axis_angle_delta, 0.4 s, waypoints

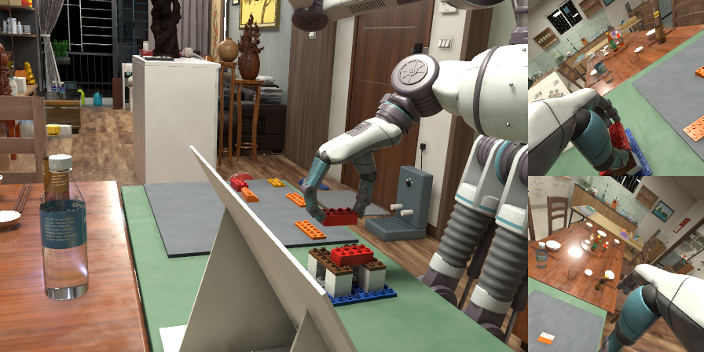R 639 -187 513, 0 0 -100, 100 0 0, 119, tips 21 -14 152, 30 130 154, 6 130 155. L 480 265 123, 3 -1 -100, -99 -11 -2, 57, tips 22 -19 153, 34 -97 155, 9 -97 154. Camera 779 1088 398, -19 -95 -25, -98 18 5

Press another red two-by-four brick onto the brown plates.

right position: 0.0 0.0 0.0; rotation: -0.98 -0.21 0.02 0.1
left position: 0.0 2.6 -3.0; rotation: 0.10 0.00 0.99 5.2; gripper: 4.3; thumb: 0.2 -3.1 -0.7; index: -0.1 1.6 -0.3; middle: -0.1 1.6 -0.4
